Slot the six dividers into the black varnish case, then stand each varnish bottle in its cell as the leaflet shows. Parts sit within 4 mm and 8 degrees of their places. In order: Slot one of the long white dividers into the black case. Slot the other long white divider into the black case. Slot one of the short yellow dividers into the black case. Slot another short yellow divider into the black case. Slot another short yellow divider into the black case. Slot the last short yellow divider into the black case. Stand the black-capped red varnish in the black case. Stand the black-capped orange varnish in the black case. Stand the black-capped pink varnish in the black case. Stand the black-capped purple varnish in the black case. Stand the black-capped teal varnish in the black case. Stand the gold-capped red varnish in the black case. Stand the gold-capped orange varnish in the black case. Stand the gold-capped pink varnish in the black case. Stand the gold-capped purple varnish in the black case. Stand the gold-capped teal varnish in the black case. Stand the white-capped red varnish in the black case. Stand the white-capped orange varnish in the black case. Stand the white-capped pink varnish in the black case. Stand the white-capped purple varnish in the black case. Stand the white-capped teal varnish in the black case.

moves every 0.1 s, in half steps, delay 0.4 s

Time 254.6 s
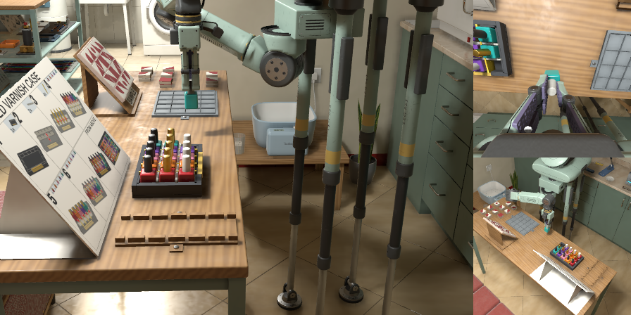C524 R468602607500600500489500599015e451572694

R502494402498506502500e515480411
R503494414e513488423
R502500430498502500500
R499510454
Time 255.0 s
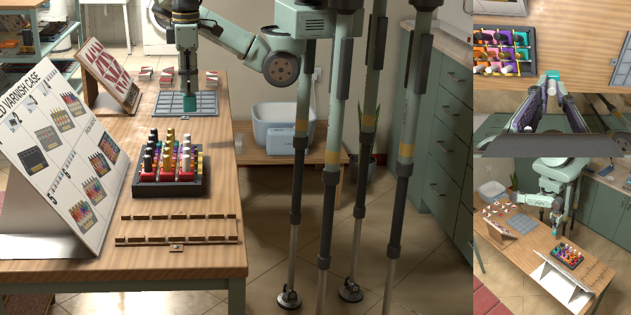C524 R469599586501600501492499600015e451566673

R499520478498502502500
R500518492
R500514498
R500508500
